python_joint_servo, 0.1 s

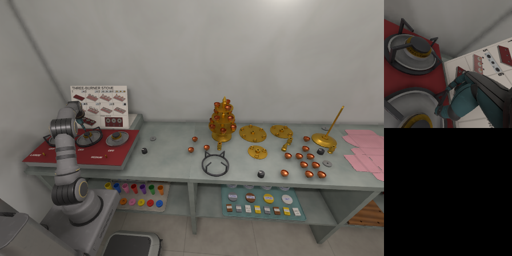R joints -12 35 20 72 -2 43 -18, 554 274 1001, -6 -7 -100, 71 70 -9, 24, tips 12 14 104, 13 64 105, 6 38 53. Torso joints 533. Base. Camera -295 -563 1678, 78 9 -61, 8 -100 -4
arm.servo_j([-0.211, 0.619, 0.342, 1.255, -0.041, 0.758, -0.315])
arm.gripper.move(0.024)
arm.move_thumb(0.012, 0.014, 0.104)
arm.move_index(0.013, 0.064, 0.105)
arm.move_middle(0.006, 0.038, 0.053)
torso.move(0.533)
base.move(0.000, 0.000, 0.000)

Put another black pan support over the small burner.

arm.servo_j([-0.212, 0.623, 0.340, 1.253, -0.042, 0.760, -0.315])
arm.gripper.move(0.010)
arm.move_thumb(0.018, 0.054, 0.088)
arm.move_index(0.018, 0.025, 0.089)
